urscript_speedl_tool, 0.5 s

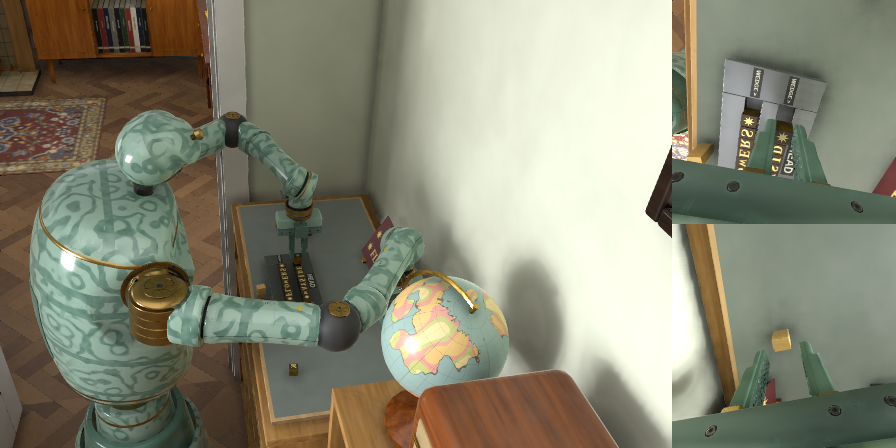R 186 1027 1090, 0 100 0, -91 0 -42, 35. L -44 1024 1314, -1 100 -1, 98 1 21, 19. Base. Camera 1941, 3 58 82, 100 -5 0

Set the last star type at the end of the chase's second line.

speedl(in_tool([0.000, 0.000, 0.000, 0.00, 0.00, 0.00]), a=5) # right
rq_move(174) # right
speedl(in_tool([-0.005, 0.000, 0.043, 0.00, 0.00, 0.00]), a=5) # left
rq_move(237) # left
set_base([0.000, 0.000, 0.000])
